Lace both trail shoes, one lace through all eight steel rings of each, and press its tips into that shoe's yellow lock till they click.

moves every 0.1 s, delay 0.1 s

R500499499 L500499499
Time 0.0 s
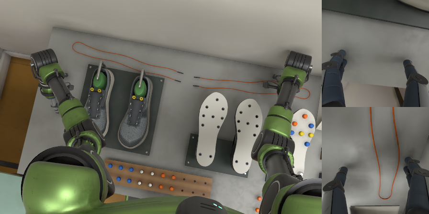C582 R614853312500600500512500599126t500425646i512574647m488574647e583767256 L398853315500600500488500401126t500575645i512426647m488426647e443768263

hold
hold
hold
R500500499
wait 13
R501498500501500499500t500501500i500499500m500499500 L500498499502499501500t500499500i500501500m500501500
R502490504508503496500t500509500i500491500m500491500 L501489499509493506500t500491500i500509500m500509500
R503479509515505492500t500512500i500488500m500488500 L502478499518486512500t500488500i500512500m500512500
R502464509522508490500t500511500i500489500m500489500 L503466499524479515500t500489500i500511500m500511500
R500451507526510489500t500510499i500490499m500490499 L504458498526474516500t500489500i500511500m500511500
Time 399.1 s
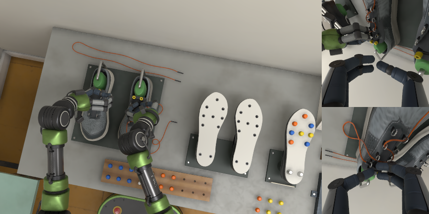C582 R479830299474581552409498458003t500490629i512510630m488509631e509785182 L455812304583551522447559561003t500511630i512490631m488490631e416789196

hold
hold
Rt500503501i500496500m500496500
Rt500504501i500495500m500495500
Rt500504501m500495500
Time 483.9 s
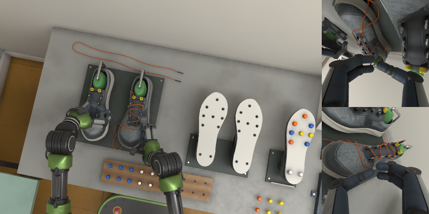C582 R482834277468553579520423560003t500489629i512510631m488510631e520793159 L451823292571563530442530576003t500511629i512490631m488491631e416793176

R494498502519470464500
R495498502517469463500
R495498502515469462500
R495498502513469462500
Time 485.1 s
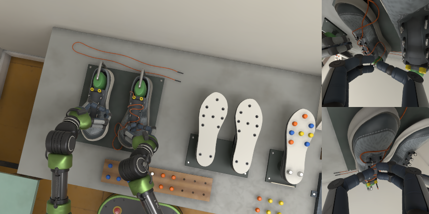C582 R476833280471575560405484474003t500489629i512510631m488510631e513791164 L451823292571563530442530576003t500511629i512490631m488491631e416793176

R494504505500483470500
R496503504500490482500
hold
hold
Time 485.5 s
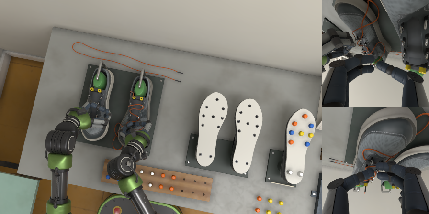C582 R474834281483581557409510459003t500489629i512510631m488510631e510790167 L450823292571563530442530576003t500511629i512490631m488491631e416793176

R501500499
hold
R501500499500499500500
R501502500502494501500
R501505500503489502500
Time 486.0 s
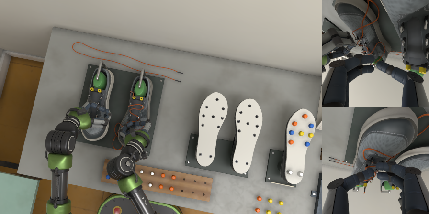C582 R474834282482580557410510457003t500489629i512510631m488510631e511790167 L450823292571563530442530576003t500511629i512490631m488491631e416793176

R501507500505485503500
R500507501505485503500
R500508502504489502500
R498508504
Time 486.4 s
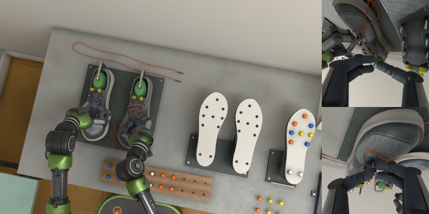C582 R474837282470577557418510444003t500490629i512510631m488510631e514791163 L451823292571563530442530576003t500511629i512490631m488491631e416793176

R499507503500497500500
R500505501t500499501
hold
Rt500498502
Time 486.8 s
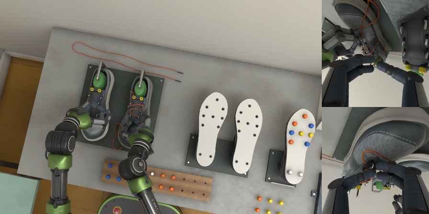C582 R473838283469577556420510441002t500490628i512510631m488510631e514791164 L450823292571563530442530576003t500511629i512490631m488491631e416793176

hold
Rt500503502i500495500m500495500
Rt500504501
Rt500504501i500495500m500495500
Rt500505501i500495500m500495500
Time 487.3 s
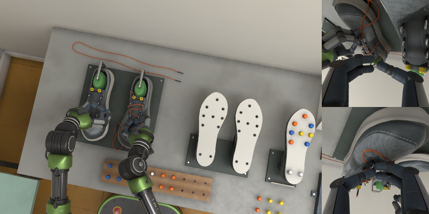C582 R473838284468577556420510441000t500494629i512506631m488505631e514791164 L450823292571563530442530576003t500511629i512490631m488491631e416793176

Rt500505501i500500499m500495500
Rt500501499i500498499m500499499
Rt500503498i500495498m500496498
Rt500504497i500493497m500495497
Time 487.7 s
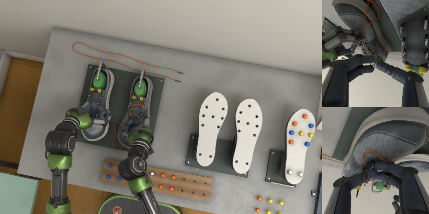C582 R473838284468577556420510441000t500496629i512506632m488504631e514791164 L450823292571563530442530576003t500511629i512490631m488491631e416793176

Rt500505497
hold
Rt500503498i500495497
hold
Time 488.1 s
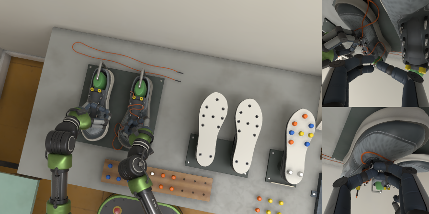C582 R473838283468577556420510441000t500496629i512505632m488503631e514791164 L450823292571563530442530576003t500511629i512490631m488491631e416793176

R500501498501498505500 L496496500497495494500t500501500i500499500m500499500
R497500497502494512500 L489491501493488482500
R491496495502492517500 L482487502489481472500
R483491494501495517500 L478485502487478466500
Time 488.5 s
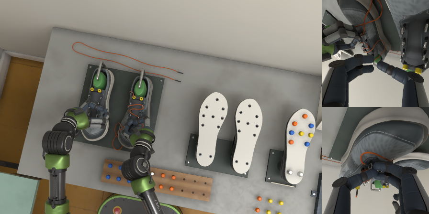C582 R472838283458572555422502437000t500496629i512504632m488503631e516792162 L448820293577553535440544567005t500512629i512489631m488490631e415793176

R480486494501499519500 L476484502485476465500
R483483496500502523500m500497498 L476484502485476464500
R489481498499503528500t500503499i500496498m500498499 L477483502485476464500
R493478500499504531500 L480482501485477464500
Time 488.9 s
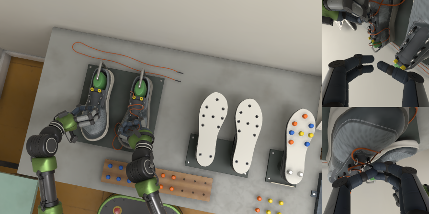C582 R466832281441559555424482438000t500496629i512505632m488503631e517792159 L440814294582525551451578540005t500512630i512489631m488490631e414793173

R495475502499504532500 L482481501485478464500
R496471503499504532500 L484480500485479464500
R498467504498504532500 L486478499484480463500
R501463505498503531500 L488476498484481462500
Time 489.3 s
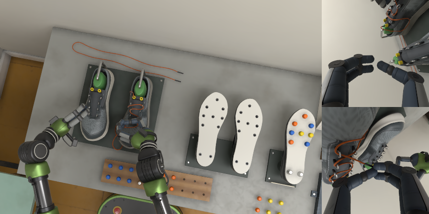C582 R464823283426535557433453442000t500496630i512504632m488503631e519793158 L433807295572502569483597515005t500512630i512489631m488490631e414794169

R505458506498502531500 L490475496483482462500
R510453508498500531500 L493473495483483461500
R512447510497498529500 L496471494484485461500
R511441511497494524500 L499470493484487460500
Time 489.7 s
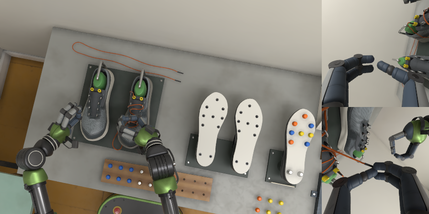C582 R466807286418509557454430445000t500496630i512504632m488503631e520792159 L430798294553487584528596497005t500512630i512489631m488490631e415794164

R505437511497490516500 L501467492484489460500
R497435510497487508500 L503466491482492459500
R490435509497484502500 L504463491482495459500
R487435508498483500500 L503463491481498459500
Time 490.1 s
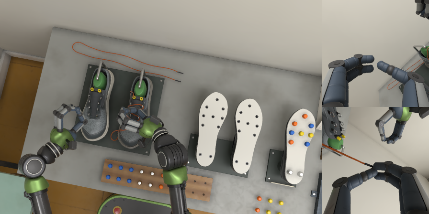C582 R466785289411499546472423443000t500496630i512504632m488503631e520790170 L430786292535484592570570486005t500512630i512489631m488490631e416793159

R486435508498482499500 L503461491481501459500
R486435508498482499500 L503461490480503460500
R486435508497482499500 L503460490479506461500
R486435507498483499500 L503459490479508461500
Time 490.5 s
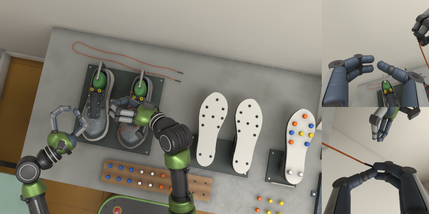C582 R460763292404501526483421441000t500496630i512504632m488503631e519783188 L431773289531490595593525473005t500512630i512489631m488490631e416793158

R486435507498485499500 L503458490478511462500
R487436507498487499500 L503458490478514463500
R487441506498490499500 L502457490478517465500
R489448505499493499500 L502457490478520467500
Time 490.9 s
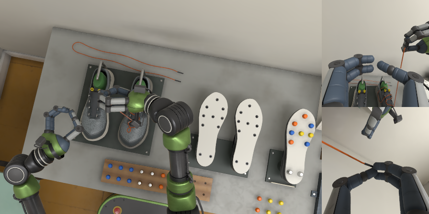C582 R456742294401503510492420441000t500496630i512504632m488503631e517771205 L432759286542498591587474459005t500512630i512489631m488490631e415794164

R491456504500495500500 L501456490477523469500
R493464503 L502457491477526472500
R496476501 L504458493477529474500
R499490499 L509459496477532477500
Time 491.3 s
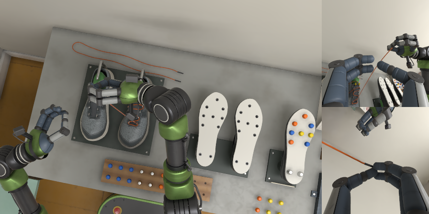C582 R453728296400503506494420441000t500496630i512504632m488503631e515764213 L433745283567502575557435450005t500512630i512489631m488490631e411793176

R501500498 L518466503481528482500
L531476512487520489500
L538488518493511494500
R502500498 L537494519
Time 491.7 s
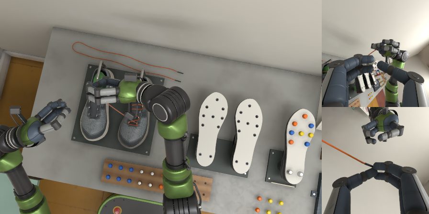C582 R452729296400503506494420441000t500496630i512504632m488503631e515764213 L442735286584501554531418452005t500512630i512489631m488490631e408790190

L527498513
L515499507
hold
hold
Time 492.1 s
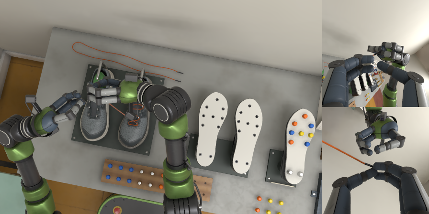C582 R453729296400503506494420441000t500496630i512504632m488503631e515764213 L449735290585500553530418452005t500512630i512489631m488490631e410789193

hold
hold
R501499499 L501499498
hold
